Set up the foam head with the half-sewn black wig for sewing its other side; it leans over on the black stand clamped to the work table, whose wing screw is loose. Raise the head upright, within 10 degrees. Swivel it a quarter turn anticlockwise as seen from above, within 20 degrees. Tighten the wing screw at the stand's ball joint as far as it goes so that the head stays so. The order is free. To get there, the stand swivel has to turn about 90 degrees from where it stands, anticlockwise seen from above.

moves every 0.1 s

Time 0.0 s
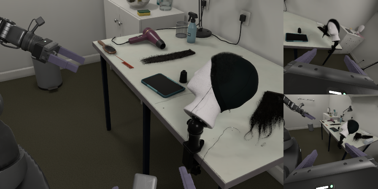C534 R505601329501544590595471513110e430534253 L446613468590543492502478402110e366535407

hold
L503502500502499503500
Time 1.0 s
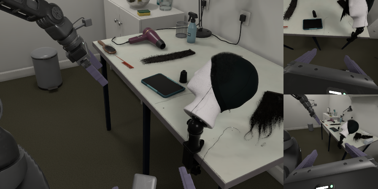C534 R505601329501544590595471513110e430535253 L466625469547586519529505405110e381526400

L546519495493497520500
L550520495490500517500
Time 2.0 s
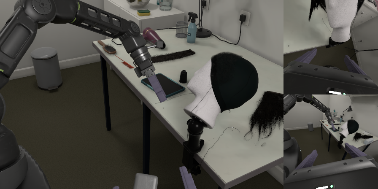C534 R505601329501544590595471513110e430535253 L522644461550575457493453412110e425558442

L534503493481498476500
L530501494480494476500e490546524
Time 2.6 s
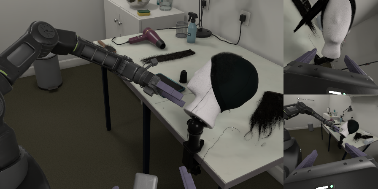C534 R505601329501544590595471513110e430535253 L538645458583524450480428433110e419585455

L506496499491491492500
L503498499495494495500
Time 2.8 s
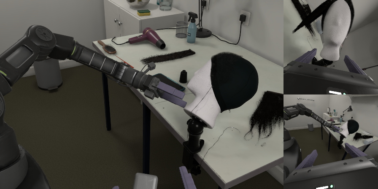C534 R505601329501544590595471513110e430535253 L539644458587517454480425437110e416588456

hold
hold
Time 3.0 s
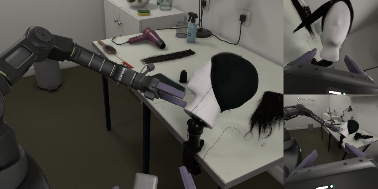C534 R505601329501544590595471513110e430534253 L539644458588515455481425437110e415589456

L499499499
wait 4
L499498498
hold
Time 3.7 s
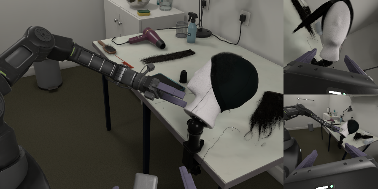C534 R505601329501544590595471513110e430535253 L539644458588515455481425437110e415589456

hold
hold
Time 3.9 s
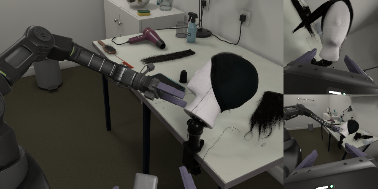C534 R505601329501544590595471513110e430535253 L539644458588515455481425437110e415589456

L506500496
L513501492
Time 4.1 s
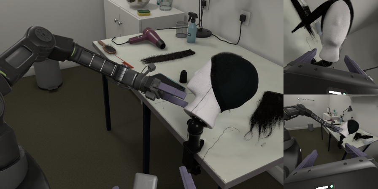C534 R505601329501544590595471513110e430534253 L541644457588515455480425437110e416589456

L520503488
L524504486
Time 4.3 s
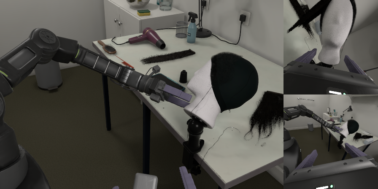C534 R505601329501544590595471513110e430535253 L546645455588515455480425437110e419591456

L526504485
L526503486
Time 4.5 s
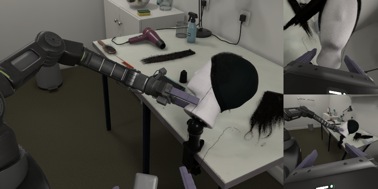C534 R505601329501544590595471513110e430535253 L552646451588515454480425437110e424593455

L521503488
L514501491500500499500
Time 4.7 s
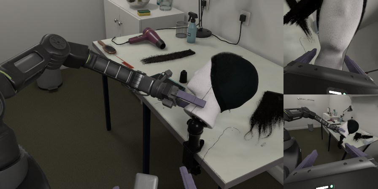C534 R505601329501544590595471513110e430535253 L556647449588515454480425437110e428594454

L509501494
L506500496
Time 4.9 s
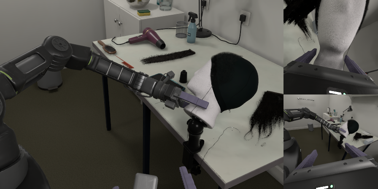C534 R505601329501544590595471513110e430535253 L558647448588514454479425437110e429596453

L502499498
L500499499
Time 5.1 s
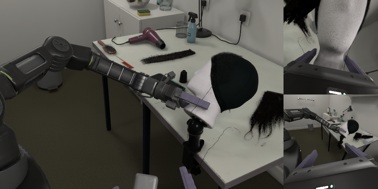C534 R505601329501544590595471513110e430535253 L559647448588515454480425437110e430596453

hold
L499499500500500500460
L499499500500500500460
L499499500500500500460
L499499499
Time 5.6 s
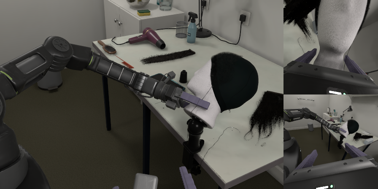C534 R505601329501544590595471513110e430535253 L559647448588515454480425437110e430596453

hold
hold
hold
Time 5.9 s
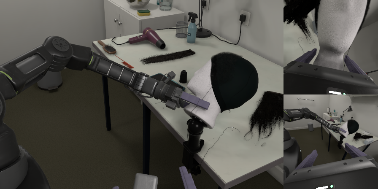C534 R505601329501544590595471513110e430535253 L559647448588515454480425437110e430596453

hold
L499499500500500500460
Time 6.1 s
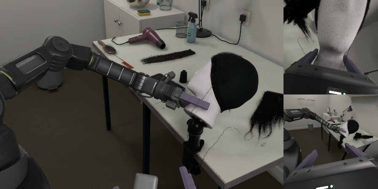C534 R505601329501544590595471513110e430535253 L559647448588515454480425437095e430596453

L499499499500500500460
L499498499500500500490
L499498499500500500490
L499498499500500500490
hold
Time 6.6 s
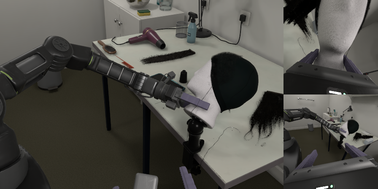C534 R505601329501544590595471513110e430535253 L559647448588515455480425437093e430596453

hold
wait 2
L498497500502497498500
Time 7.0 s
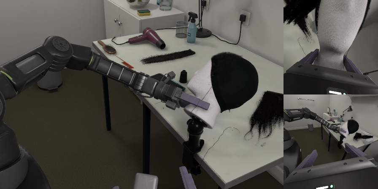C534 R505601329501544590595471513110e430535253 L559647448588515455480425437093e430596453

L496496500504494496500
L494495501506491494500
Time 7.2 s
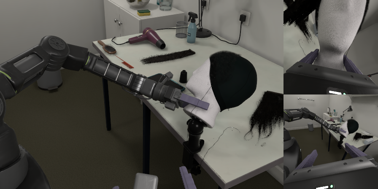C534 R505601329501544590595471513110e430535253 L558647448591513461481428433093e427596454

L492494501508488493500
L491494500509487493500
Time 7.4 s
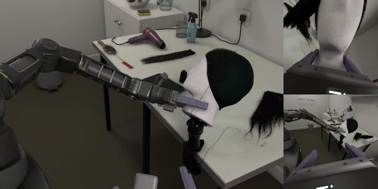C534 R505601329501544590595471513110e430535253 L557646449595510471485433427093e420599456

L491494498509488494500
L490495496509488494500
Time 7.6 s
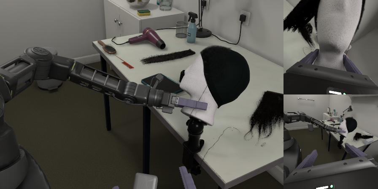C534 R505601329501544590595471513110e430535253 L556645449598508482490439421093e412607457

L490495494509489494500
L490495493509489495500
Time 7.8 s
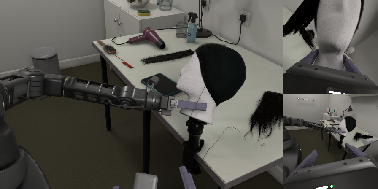C534 R505601329501544590595471513110e430535253 L554643449600505492496446416092e404624454

L491495493509490495500e483583457
L491496494507491495500e493560458
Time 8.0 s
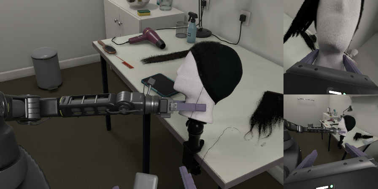C534 R505601329501544590595471513110e430535253 L553643448600502501502453412092e401644444

L492497494507491497500e496538467
L493498495506491498500e496521480
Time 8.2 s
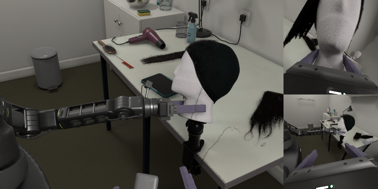C534 R505601329501544590595471513110e430534253 L552642448600500509508457410092e401653436

R499499499 L494499494506492498500e496507493
L494499494507492498500e496500500
